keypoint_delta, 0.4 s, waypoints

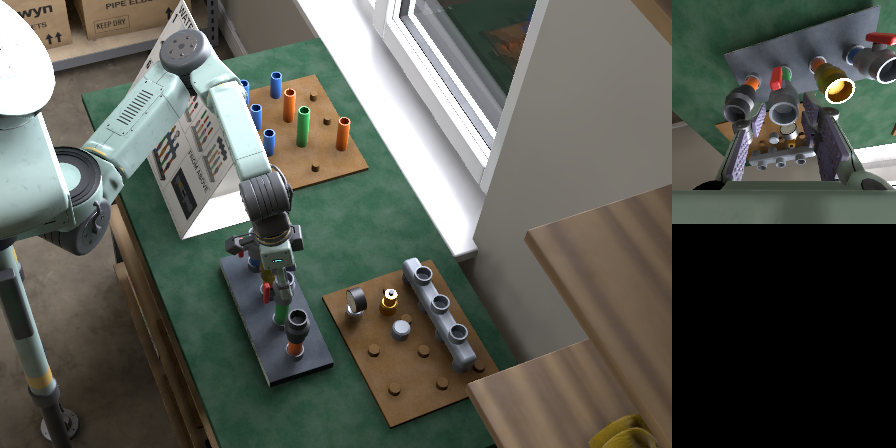R 31 1513 1030, 17 98 2, -13 0 99, 47. Base. Camera 2431, 7 79 61, 100 -8 0

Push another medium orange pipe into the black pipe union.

R501478502 B500500500
